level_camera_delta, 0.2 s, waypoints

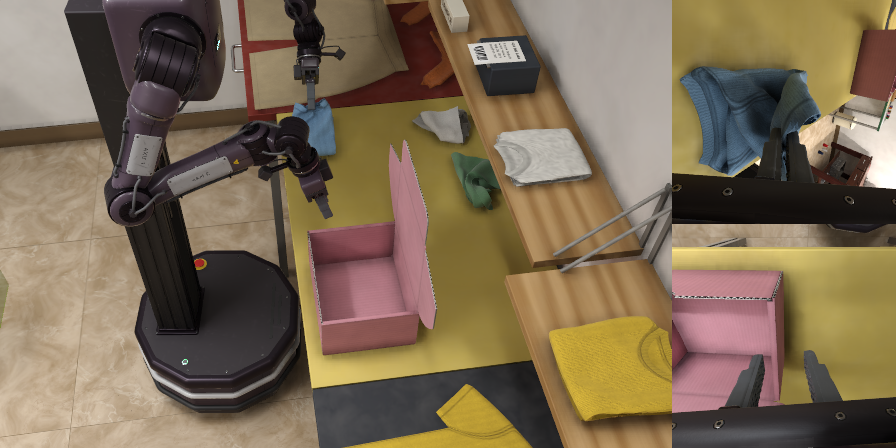R -35 1215 1125, 31 95 -4, -21 11 97, 40. L -78 1313 1588, 4 63 -77, 5 -78 -63, 4. Base. Camera 1397, -1 75 66, 100 1 0

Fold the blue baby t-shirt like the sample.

R500500499500499500500 L498532525484499500496 B500500500
